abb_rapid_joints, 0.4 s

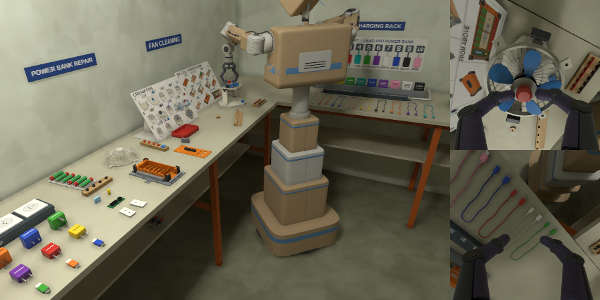R joints 114 43 -115 129 -73 8 84, 310 -280 1047, 0 0 -100, 1 100 0, 52, tips 0 -35 146, 0 34 147. L joints 102 15 -133 56 -61 31 -154, 512 286 1004, 0 -1 -100, -33 -95 0, 30, tips 0 24 130, 0 -23 130. Torso joints 615. Base. Camera -1593 913 1587, 86 -23 -46, -28 -96 -4
T_ROB_R: MoveAbsJ [113.8,43.1,-115.5,128.7,-72.7,7.7,83.5], vmax, fine, tool0;
T_ROB_R: g_MoveTo 52.2;
T_ROB_R: Set_thumb [0.0,-34.7,146.3];
T_ROB_R: Set_index [0.0,34.1,146.8];
T_ROB_L: MoveAbsJ [102.1,14.8,-132.7,56.1,-61.0,30.9,-153.8], vmax, fine, tool0;
T_ROB_L: g_MoveTo 30.4;
T_ROB_L: Set_thumb [0.0,23.9,130.2];
T_ROB_L: Set_index [0.0,-23.2,130.5];
Set_torso [614.6];
Set_base [0.0,0.0,0.0];

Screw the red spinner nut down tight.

T_ROB_R: Set_thumb [0.0,-34.5,146.3];
T_ROB_R: Set_index [0.0,34.3,147.0];
T_ROB_L: MoveAbsJ [97.2,16.0,-119.1,49.7,-72.3,22.4,-109.0], vmax, fine, tool0;
T_ROB_L: g_MoveTo 30.9;
T_ROB_L: Set_thumb [0.0,23.8,130.2];
T_ROB_L: Set_index [0.0,-22.9,130.3];
